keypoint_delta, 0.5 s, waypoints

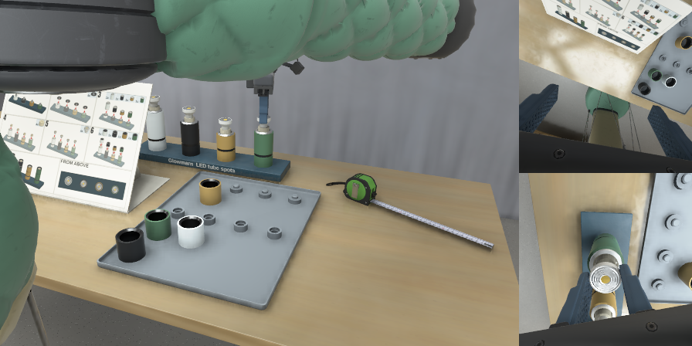R 16 351 1092, 0 100 -1, -6 -1 -100, 35. L -439 30 853, 0 100 0, 99 0 -16, 110. Camera 511, 1 43 90, 100 -1 0

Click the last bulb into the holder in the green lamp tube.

R499501500502499517500500484 L500499499499501500499501500
